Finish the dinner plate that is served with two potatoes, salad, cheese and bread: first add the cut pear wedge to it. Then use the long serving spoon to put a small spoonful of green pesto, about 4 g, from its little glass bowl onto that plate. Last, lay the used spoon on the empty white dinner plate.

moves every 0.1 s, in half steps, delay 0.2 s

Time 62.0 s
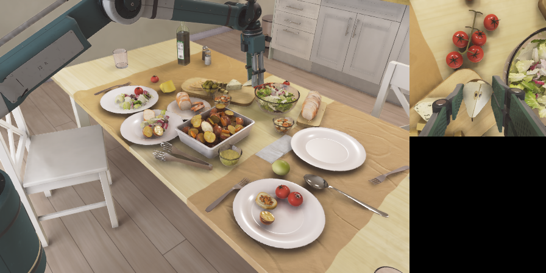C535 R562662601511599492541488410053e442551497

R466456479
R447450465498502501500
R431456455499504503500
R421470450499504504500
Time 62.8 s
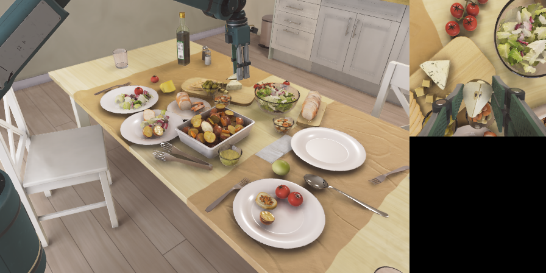C535 R539648587510599493538489408053e425515485

R415500443495508510500
R415498443495508510500
R415500443495510512500
R412500442497510511500
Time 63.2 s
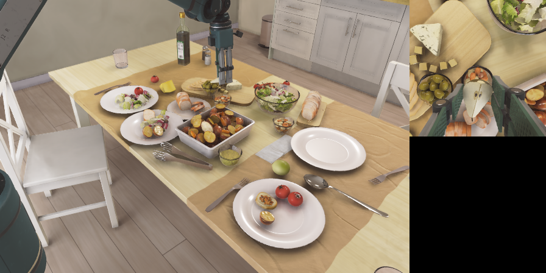C535 R519648575506599492533490406053e416501477

R415500443497508509500
R415498443495508510500
R413500446495508510500
R413500444497508509500
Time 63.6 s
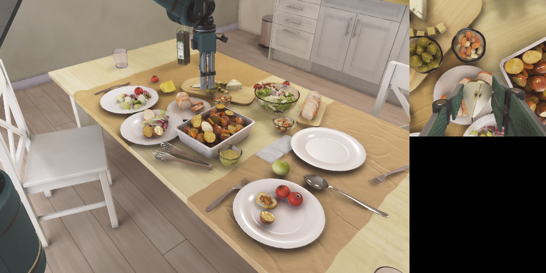C535 R500648563500600491527492404053e406491469

R415498443497508509500
R417498443497508509500
R415500443497510509500
R413500444497510509500
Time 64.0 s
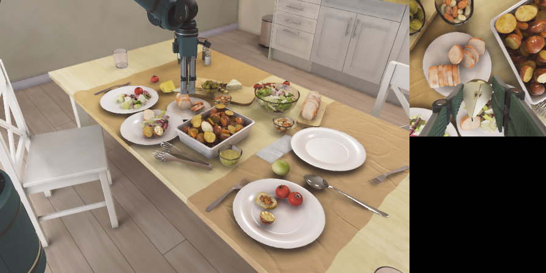C535 R480648551495599491521492403053e397482461

R413500444497508511500
R415500443497508511500
R417504445497508509500
R420510448496506508500
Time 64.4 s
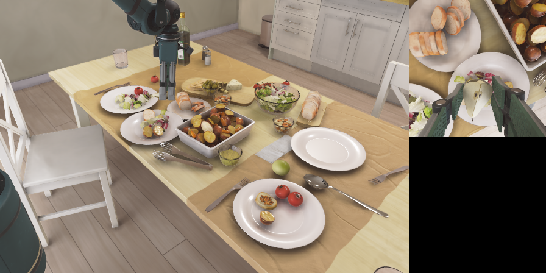C535 R461648539490599491515493401053e388475453

R426518452496506508500
R437528459
R447540465497502505500
R455546472
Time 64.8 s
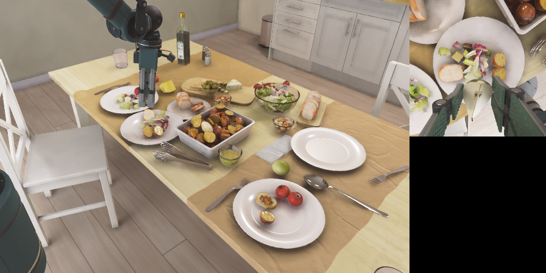C535 R443651529486599491511493401053e382471448

R464546478
R476534485
R486520490
R492510496
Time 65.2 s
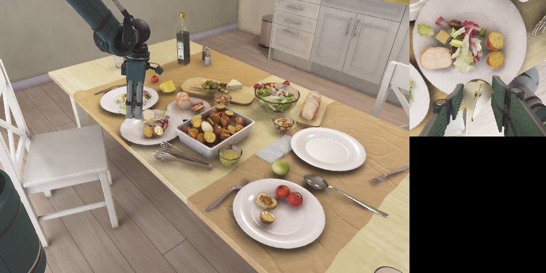C535 R434661523485599491510493401053e383472451

R498502501499500503500
hold
hold
R500510500500502500500
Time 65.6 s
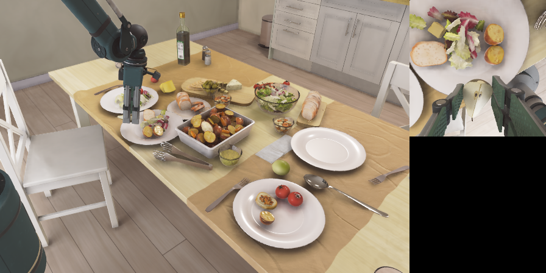C535 R432663522484598491510492401053e383473452

R502520499500504500500
R504530501501506502500
R504536501501506502500
R503534501498504501500
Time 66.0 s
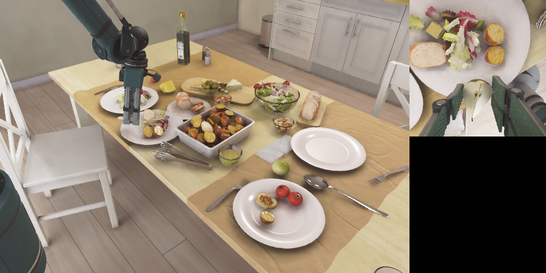C535 R433666522484598491508492401053e386475454

R500526500498504501500
R500518500500502500500
R502514499500500500515
R500508500
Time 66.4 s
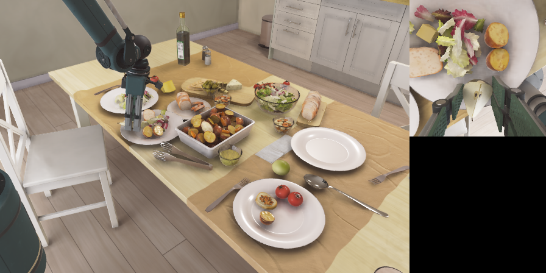C535 R433673522482598491505492400053e390478459

hold
hold
hold
hold
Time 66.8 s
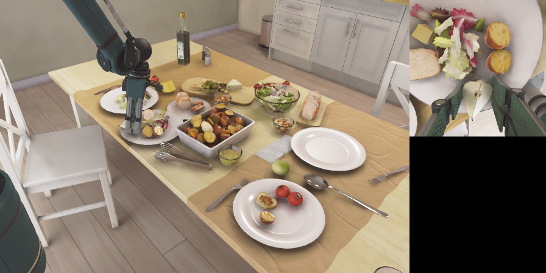C535 R433674522482598491505492400069e391479460

hold
hold
R500490500
R500478500
R499460498
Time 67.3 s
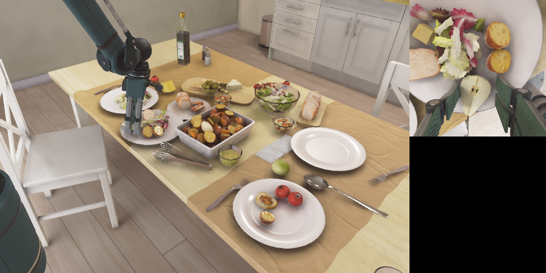C535 R433674522482598491505492400068e390478459

R502446499
R509436495
R522434491
R540434481
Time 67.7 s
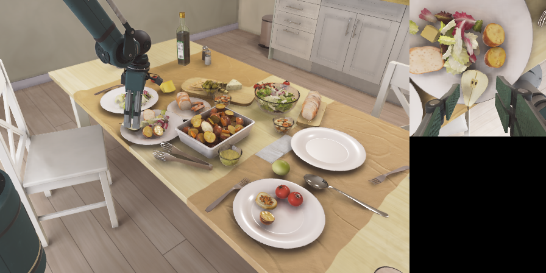C535 R433664522482598491505492400068e384473451

R559438473502502499468
R576452463501504497500
R587470457499508496500
R594486458499510496500
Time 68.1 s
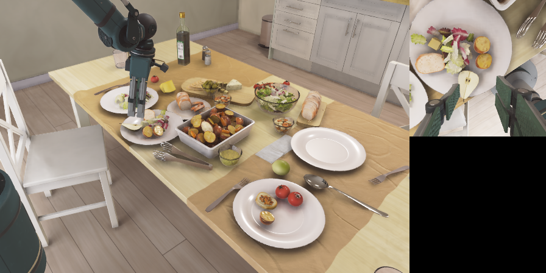C535 R444649517482598492504493400068e382469441

R595494457498510494500
R595500457498510494500
R595502457499512492500
R597502456499512492500
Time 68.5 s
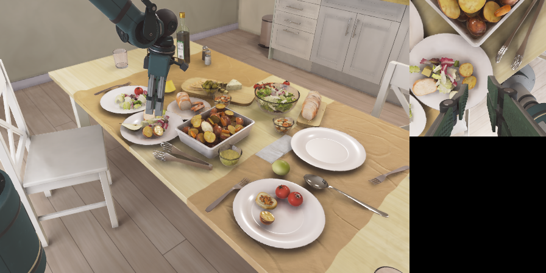C535 R463646507483598494497493400036e389470437

R595500455498510492500
R597502456498510494500
R595502457498512494500
R597502456498512492500
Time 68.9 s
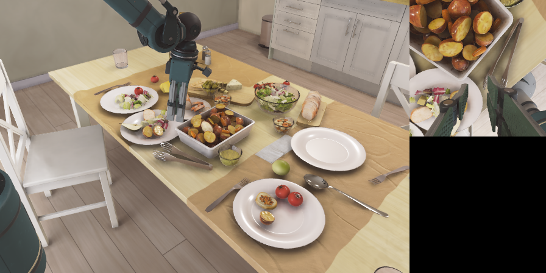C535 R484646496485599495488493401036e397472435

R595500457498512492500
R597502454499512492500
R597502454499512492500
R595502457498510494500
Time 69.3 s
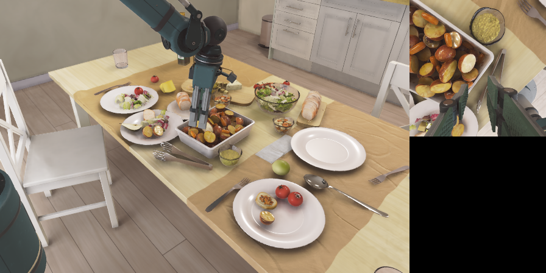C535 R505646486486599497478494403036e407476432

R595502457498510494500
R597502456499512492500
R595500455499512492500
R595502457498512494500
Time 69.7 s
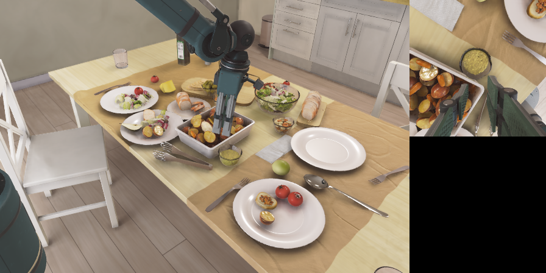C535 R525646475489599498470494405036e417481429

R597502456498512494500
R599504456499512492500
R597502454499512492500
R595502455499512492500
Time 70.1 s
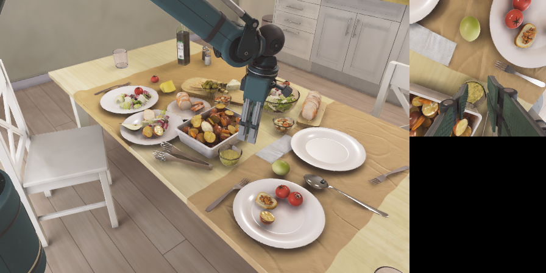C535 R546646465491600499461495408036e428487426

R597502456499512492500
R597502454500512494500
R597502456500512494500
R597502454499512492500
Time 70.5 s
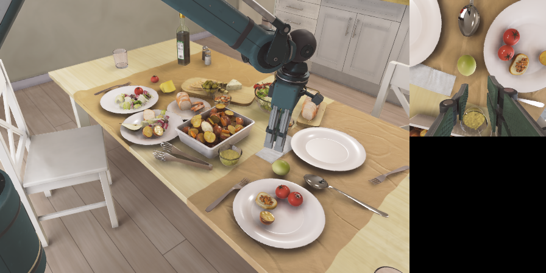C535 R566646454493600500453496412036e439495422

R595504457499512492500
R597504454499512492500
R597506456499510492500
R593512456500510494500
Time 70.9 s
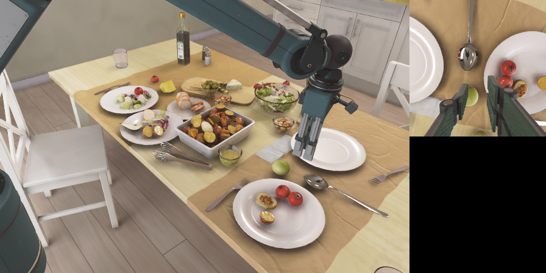C535 R587646444496600500445498417036e450505418

R588522461500510494500
R577534465498508494500
R564546471498506494500
R552556477
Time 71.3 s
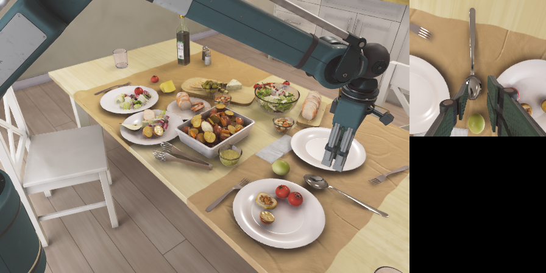C535 R606649434497600501439499421036e462518415

R542564480
R535564485
R529558486
R520542491
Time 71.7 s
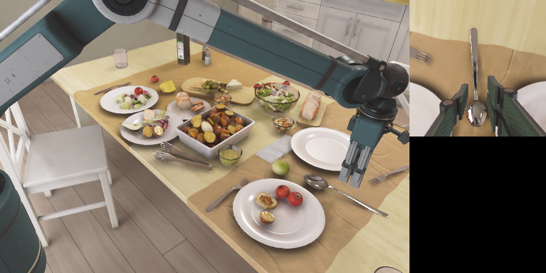C535 R617662429498600500437499422036e470530413

R513528494
R506512498
hold
hold
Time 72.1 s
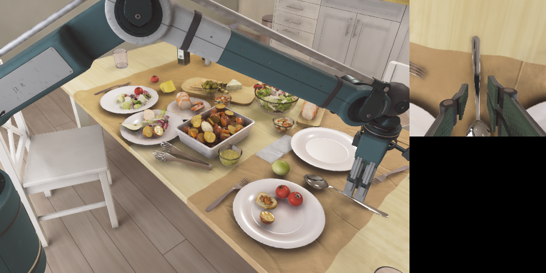C535 R621670427499600500437499422036e473536413

hold
R502510499
R506520498
R508528498500498500500
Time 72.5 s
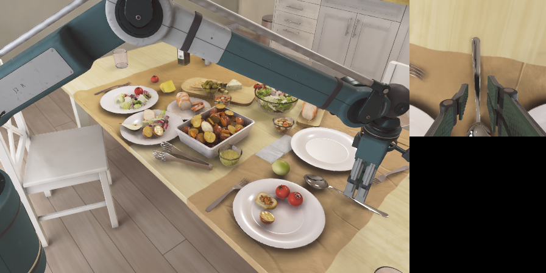C535 R621670427500600500437500422036e473536413

R505528496
R503526497
R502518499
R500510500
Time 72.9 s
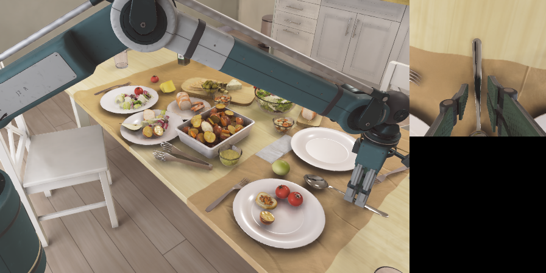C535 R622676426500600500438500422036e475540413

R500504500
R500500500500500500464
hold
hold
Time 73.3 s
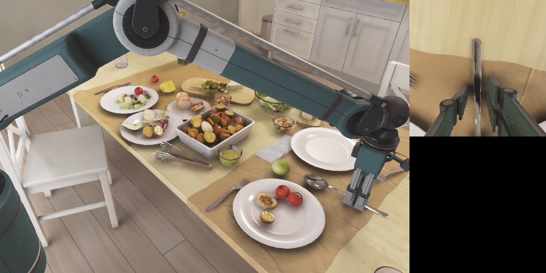C535 R622678426500600500438500422036e476541413

hold
hold
hold
hold
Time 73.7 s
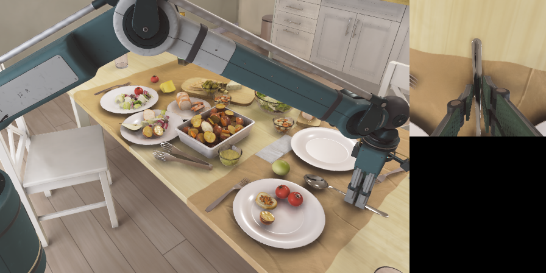C535 R622678426500600500438500422013e476541413

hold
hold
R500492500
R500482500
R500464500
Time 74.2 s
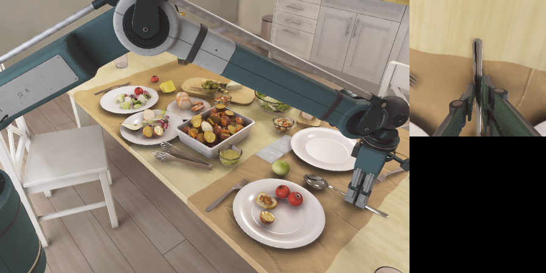C535 R622678426500600500438500422013e476540413

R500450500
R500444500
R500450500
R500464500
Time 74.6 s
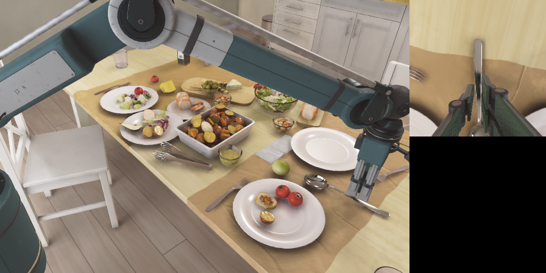C535 R622668426499600500438499422006e473536412

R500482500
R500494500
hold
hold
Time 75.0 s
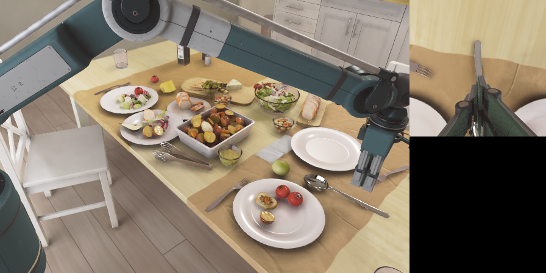C535 R622662426499600500438500422000e472534412

R500506500500500500536
R500514500
R500526500
R500532500
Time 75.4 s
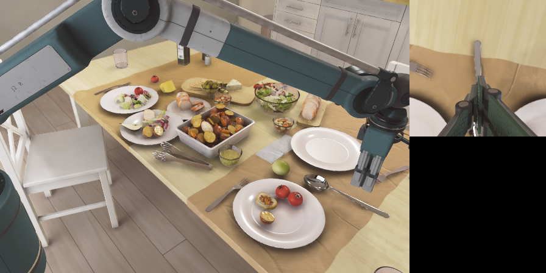C535 R622664426500600500438500422000e472534412

R500528500
R500518500
R500508500
hold
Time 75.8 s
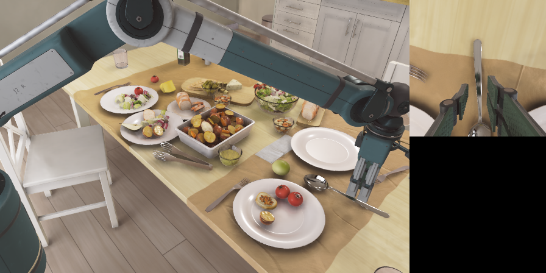C535 R622670426500600500438500422036e474537412

R500500500
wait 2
R498504501503500497500
R494508502507500496500
R487514500510500493500
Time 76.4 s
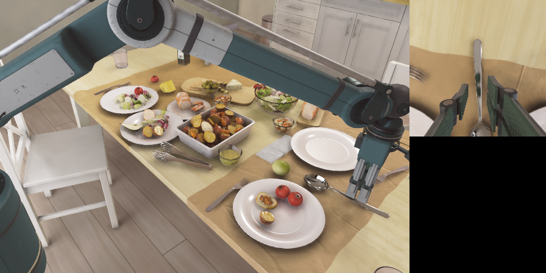C535 R622670426501600501438501422036e473536412

R485520500513502489500
R487520500512502492500
R494520502509500495500
R499518503
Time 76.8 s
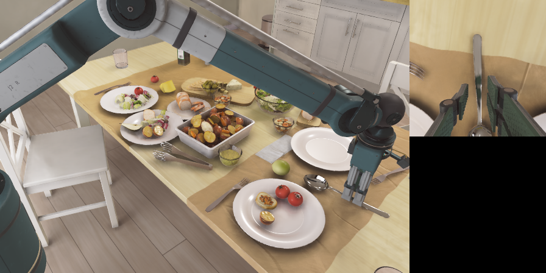C535 R619674426507599509438511423036e471531410

R501514502502500499500
R501510502
hold
R500500500500500500473
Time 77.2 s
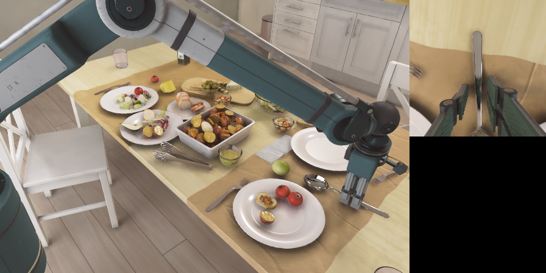C535 R619678427509599511438514423036e471531409

hold
hold
hold
hold
hold
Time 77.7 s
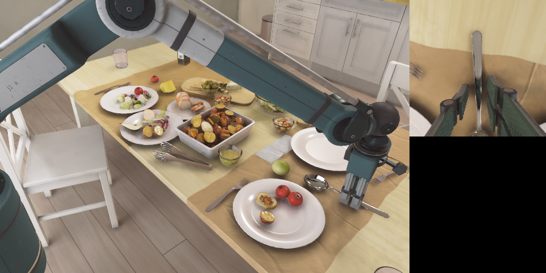C535 R619678427509599511438514423020e471531409

hold
R500500500500500500496
hold
hold
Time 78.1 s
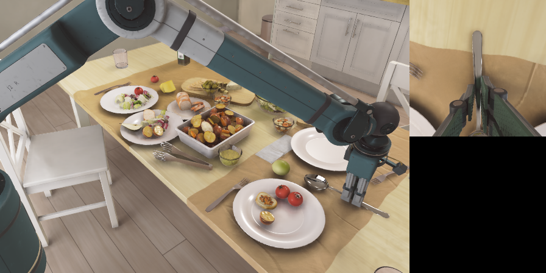C535 R619678427509599511438514423012e471531409

R500494500
R500488500
R500478500
R500470500
R498460501
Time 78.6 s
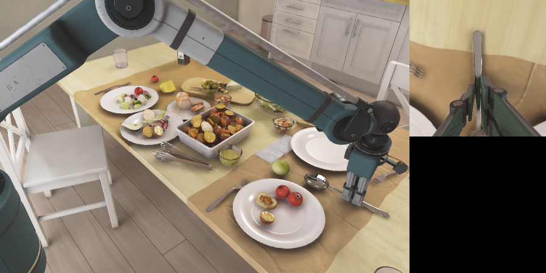C535 R619676427509599511438514423012e470530409

R500458500
R500460500
R500466500
R500476500
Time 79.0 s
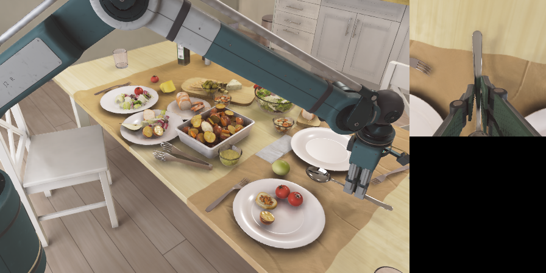C535 R619667427509599511438514423012e468526409

R500486500
R500494500
hold
hold
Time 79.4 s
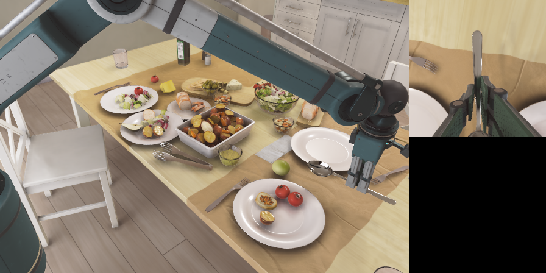C535 R619662427509599511438514423012e466524409

hold
R496492501496500501500
R490484503492500502500
R483470507485502500500
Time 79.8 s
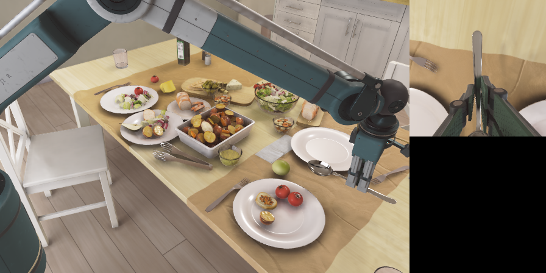C535 R619662427509599510438513423012e466524409

R476458510479502500500
R465444515472502498500
R457438522469502495500
R445434526467502488500
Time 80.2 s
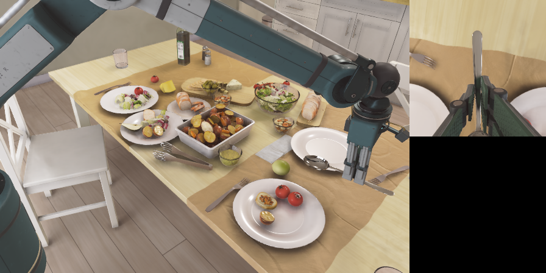C535 R614653429509600496437502422012e461517415

R438440528469502483500
R429446533472500478500
R427452534475500474500
R424456537477500474500
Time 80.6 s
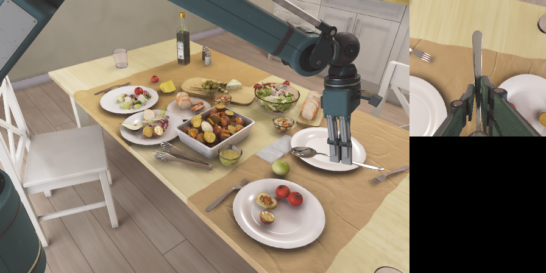C535 R600640436521594473436493424012e444500424

R424462537479500475500
R420464538479500475500
R417466537479500473500
R416468539479500473500
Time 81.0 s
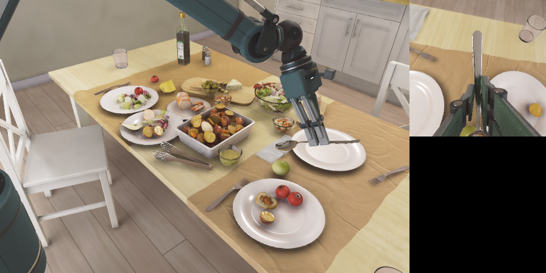C535 R584631444541581459435494424012e426487430

R415472542479502473500
R415476544479502475500
R415480544479500475500
R417490541481500474500
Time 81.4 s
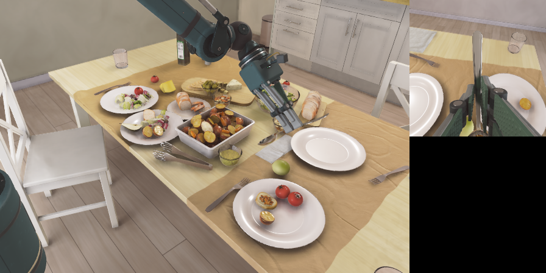C535 R565625454557563447434496425012e413481437

R420500538484502476500
R433514534485504480500
R442524529486504483500
R451530524487504485500
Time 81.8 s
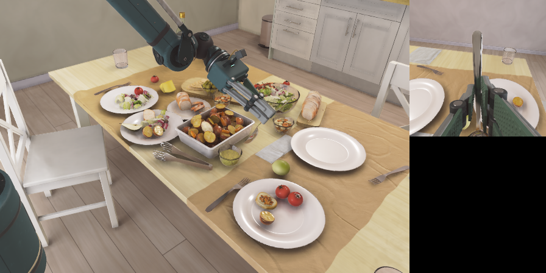C535 R548624463568543441435499424012e409482447

R459530522490502488500
R473526515494502494500
R484516509497504497500
R495508504
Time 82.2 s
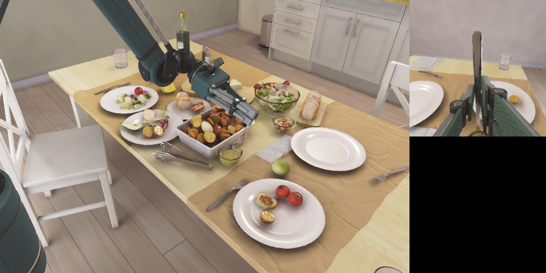C535 R538630468572530437435499424012e412488457

R499502503500502500500
hold
R500502500
hold
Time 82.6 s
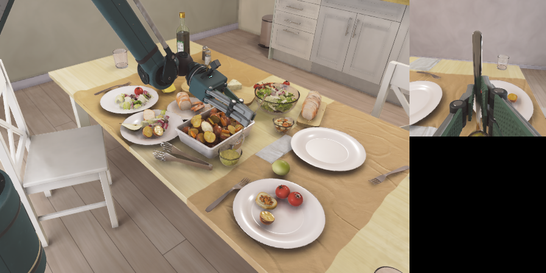C535 R538631469571529436433499425012e413489459

R500500500
R500502500
R500510500
R500518500
R500524500
